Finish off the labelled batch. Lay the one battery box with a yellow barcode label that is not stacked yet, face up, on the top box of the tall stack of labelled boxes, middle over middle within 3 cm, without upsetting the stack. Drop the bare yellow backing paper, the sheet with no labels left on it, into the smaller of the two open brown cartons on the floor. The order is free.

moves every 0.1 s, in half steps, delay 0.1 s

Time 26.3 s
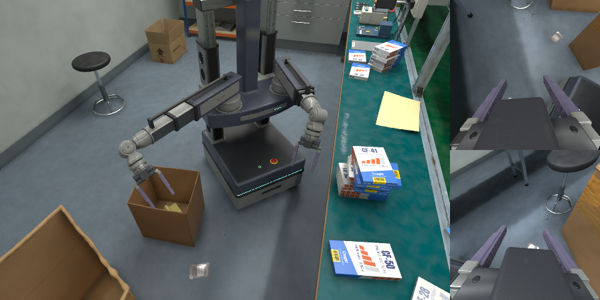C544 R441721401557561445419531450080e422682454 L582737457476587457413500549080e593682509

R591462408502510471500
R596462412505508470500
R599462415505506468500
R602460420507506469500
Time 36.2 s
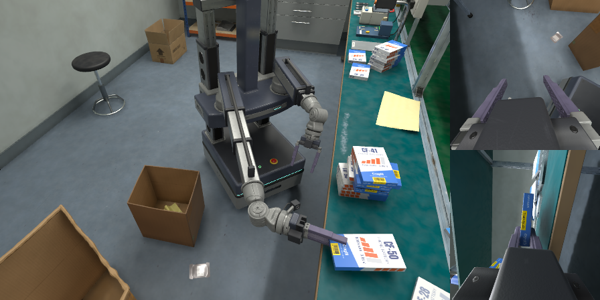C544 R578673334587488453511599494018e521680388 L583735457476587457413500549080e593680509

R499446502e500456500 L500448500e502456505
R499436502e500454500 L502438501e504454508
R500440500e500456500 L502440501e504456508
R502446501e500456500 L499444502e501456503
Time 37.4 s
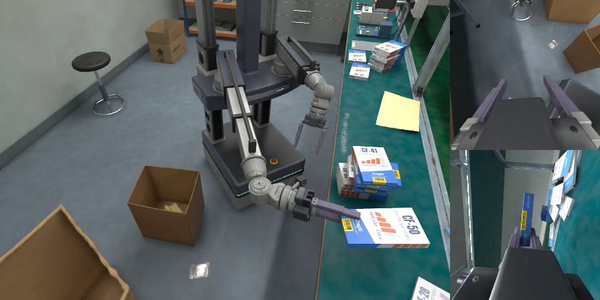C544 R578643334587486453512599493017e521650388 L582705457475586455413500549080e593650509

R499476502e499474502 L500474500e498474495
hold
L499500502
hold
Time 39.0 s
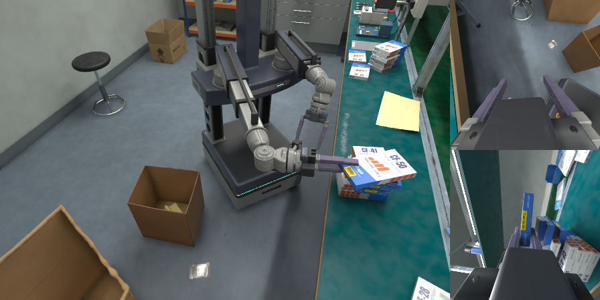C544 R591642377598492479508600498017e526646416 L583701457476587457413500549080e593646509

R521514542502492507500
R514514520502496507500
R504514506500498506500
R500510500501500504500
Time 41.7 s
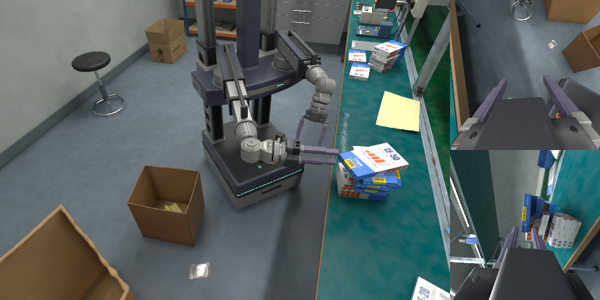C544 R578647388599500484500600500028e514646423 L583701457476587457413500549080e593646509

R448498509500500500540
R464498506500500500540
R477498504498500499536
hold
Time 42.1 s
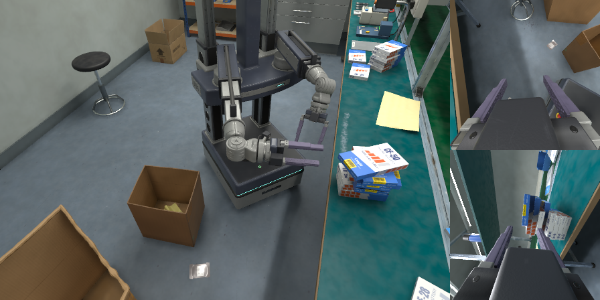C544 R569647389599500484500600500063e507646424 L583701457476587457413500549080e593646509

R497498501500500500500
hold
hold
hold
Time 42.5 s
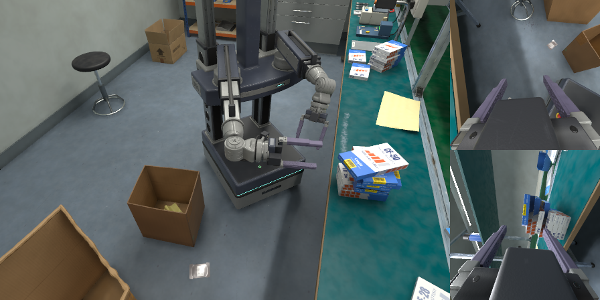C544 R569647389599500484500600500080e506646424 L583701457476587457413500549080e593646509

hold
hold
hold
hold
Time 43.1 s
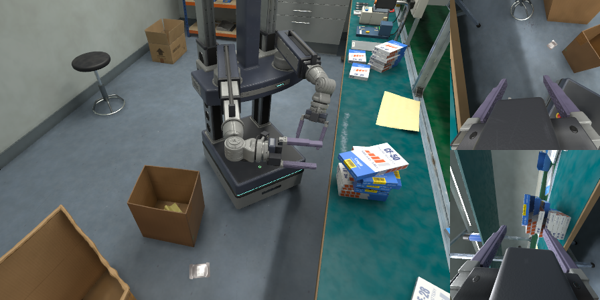C544 R569647389599500484500600500080e506646424 L582701457476587457413500549080e593646509

done
